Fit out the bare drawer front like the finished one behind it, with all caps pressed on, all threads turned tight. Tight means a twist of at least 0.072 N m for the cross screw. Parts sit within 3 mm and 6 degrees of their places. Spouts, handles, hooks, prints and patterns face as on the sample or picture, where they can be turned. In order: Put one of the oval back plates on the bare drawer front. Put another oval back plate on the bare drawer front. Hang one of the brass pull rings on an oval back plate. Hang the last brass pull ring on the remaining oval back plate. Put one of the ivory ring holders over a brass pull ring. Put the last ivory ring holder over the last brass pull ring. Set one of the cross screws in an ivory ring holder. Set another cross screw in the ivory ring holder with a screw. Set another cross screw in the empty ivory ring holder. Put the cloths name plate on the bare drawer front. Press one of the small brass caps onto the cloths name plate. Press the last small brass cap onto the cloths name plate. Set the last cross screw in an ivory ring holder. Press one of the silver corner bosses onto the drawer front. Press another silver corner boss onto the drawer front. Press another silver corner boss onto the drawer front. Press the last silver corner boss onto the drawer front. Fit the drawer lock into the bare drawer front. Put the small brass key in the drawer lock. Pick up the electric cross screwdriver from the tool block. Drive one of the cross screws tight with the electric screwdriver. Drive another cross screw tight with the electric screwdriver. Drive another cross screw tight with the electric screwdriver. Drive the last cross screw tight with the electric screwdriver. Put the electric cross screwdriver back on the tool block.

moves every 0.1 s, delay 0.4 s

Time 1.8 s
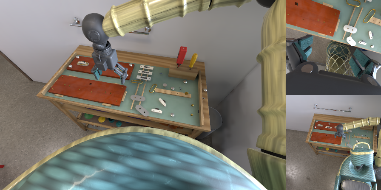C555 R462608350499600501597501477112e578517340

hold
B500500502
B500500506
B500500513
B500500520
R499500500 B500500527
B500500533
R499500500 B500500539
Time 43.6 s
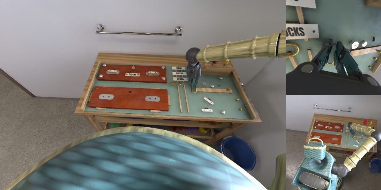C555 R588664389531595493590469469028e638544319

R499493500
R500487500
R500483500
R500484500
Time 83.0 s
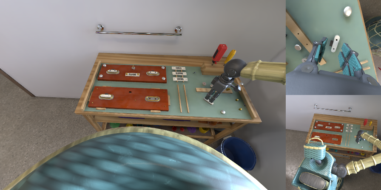C555 R606656357500600502425501434046e672545272

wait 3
R499505499500500500492
R500511499500499500500
R500516499
R500516499
R499512499
R499506499
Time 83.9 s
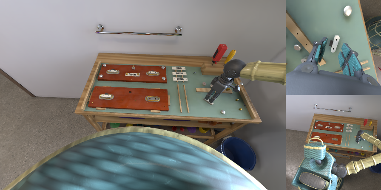C555 R606658357500600502425501433040e672545272

hold
R500500500
R500500500500500500462
hold
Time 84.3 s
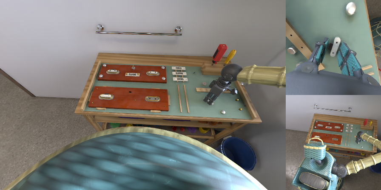C555 R606664357500600501426501433038e672547274

hold
hold
hold
hold
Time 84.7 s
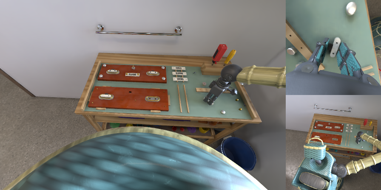C555 R606664357500600501426501433027e672548275

R499492500
R499484500
R495473500500498500500
R489467501500497500500
R477472501500495499500
R464483501499492499500e489490520
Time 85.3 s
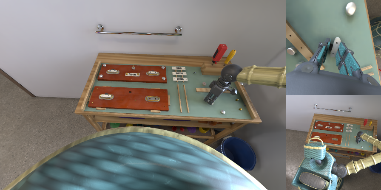C555 R606663357500600501426501433027e672547274

R451492502499488500500
R444498502500486501500
R441500502500486500500
R440500502500486500500
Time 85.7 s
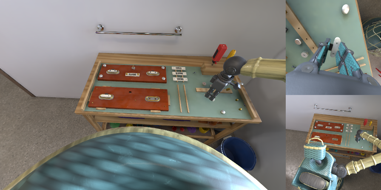C555 R601651357500600502429502429027e671541274

R440499502500485501500e469497542
R441500501500485501500e468499540
R441500501500486501500e464499541
R440500502500486501500e462497540
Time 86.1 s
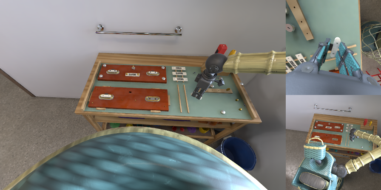C555 R578650358501600501444501417027e661538290

R440500503500486501500e459500539
R441500502500486501500e457501537
R445500501500486501500e458501533
R450501501501488501500e462503528
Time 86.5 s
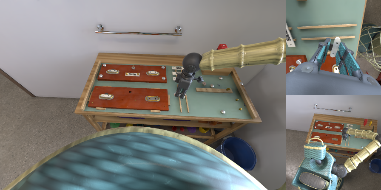C555 R552649358500600501464501407027e646535309

R463506501501491500500e470508522
R476511501500494500500e481508515
R489513501500497501500
R497512500
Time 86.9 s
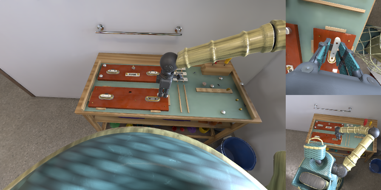C555 R526649359500600501484501401027e627535325

R500508499
R500504500
hold
hold
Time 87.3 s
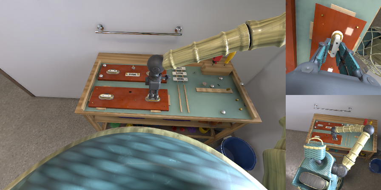C555 R515653360500600501494501400027e617538333

hold
hold
hold
hold
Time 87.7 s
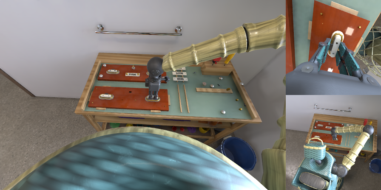C555 R515656360499600501494501400027e617540334

hold
R500501500
R499503500
R499505499
R500505499
R500505500
R500505500
R499506500
R500500500
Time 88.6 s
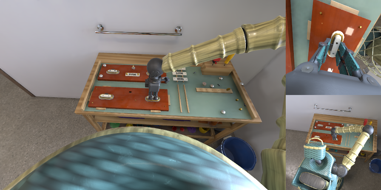C555 R514657359499600501494501400027e617540334

R500500500
hold
hold
hold
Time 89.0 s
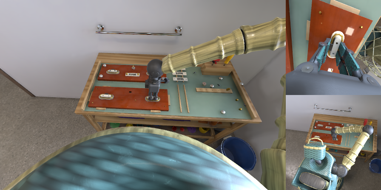C555 R514658360499600502494501400027e616541335

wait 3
R500500500
R500501501
hold
R499500501
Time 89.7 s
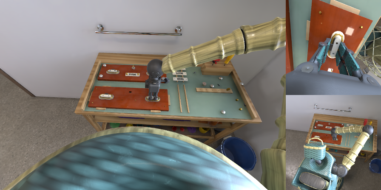C555 R514658360499600501494501400027e616541334

R498499500500499500500
R499499499
hold
R499500499
R500500499
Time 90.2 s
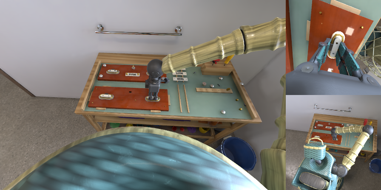C555 R514659360499600501494501400027e616541335

hold
R501500500
hold
R500500501
hold
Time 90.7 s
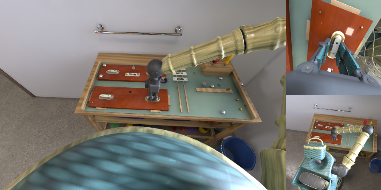C555 R514659360499600501495501400027e616541334

R499501500
R499502499
R499503499
R500504500
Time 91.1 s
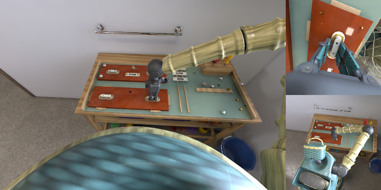C555 R515659360499600501495501400027e616541334

R500506500
R500500500
hold
hold
hold
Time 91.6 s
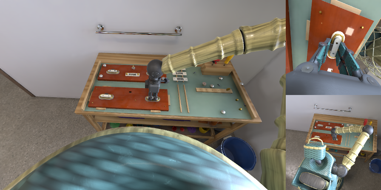C555 R514659360499600501495501400027e616542335

hold
hold
R500500500500500500511
hold
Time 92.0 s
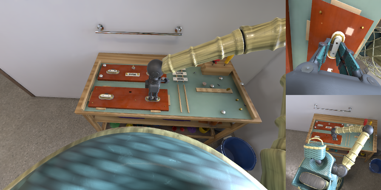C555 R514659360499600501495501400027e616541334

hold
hold
hold
hold
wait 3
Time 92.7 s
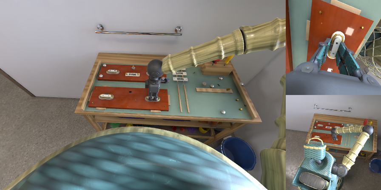C555 R515659360499600501495501400032e616542334

hold
R500492500
R501484500500500500503
R507478500500501500503
R517477501500502500500
R534484503500503500500
R548494503499504500500
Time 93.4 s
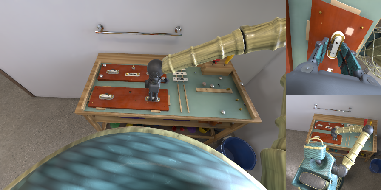C555 R515658360499600501495501400038e616541334

R557499504499505500500
R560500505500505500500e545504464
R561500504500505500500e545505461
R561500504500505499500e541504461
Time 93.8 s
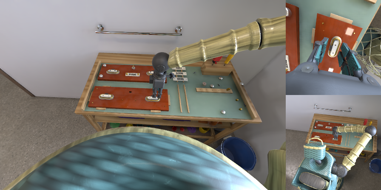C555 R523649360499600502492502400041e625535328

R561500505500505499500
R561500505500505499500
R561500505500505499500
R561500505500505499500
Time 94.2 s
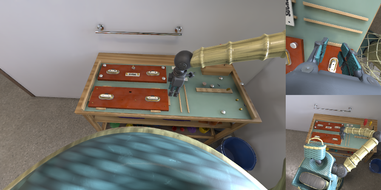C555 R548649362498600501485501401041e644536312

R561500505499505500500
R561500505499505500500e523510464
R560500505500505499500e520511467
R560499505500505499500
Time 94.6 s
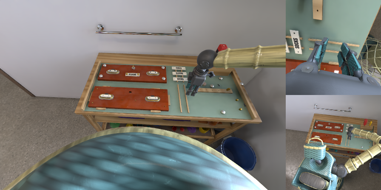C555 R575649364499600502477501403041e659538294

R561499505500506499500
R561500505500506499500
R561500506500505499500
R560499506500505499500
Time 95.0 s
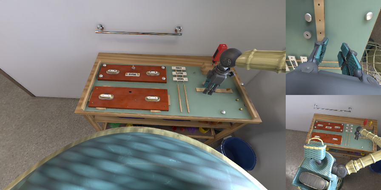C555 R602649366499600501470500405041e669542278

R560499505500505499500
R560500505500505499500
R561500505501505499500e506511487
R560501505501505499500
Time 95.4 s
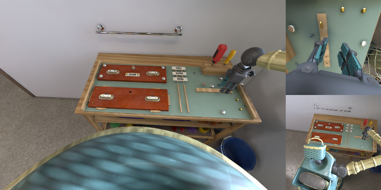C555 R630649369499600501462500407041e674546266

R554505504500505499500
R545509504500504499500
R530519503
R517526502500501499500
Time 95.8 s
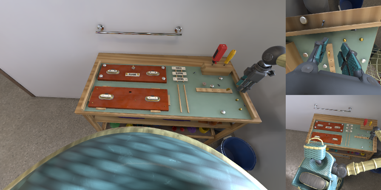C555 R656649371499600501455501411041e677549259

R506523501
R500516501
R499508500
R499504500
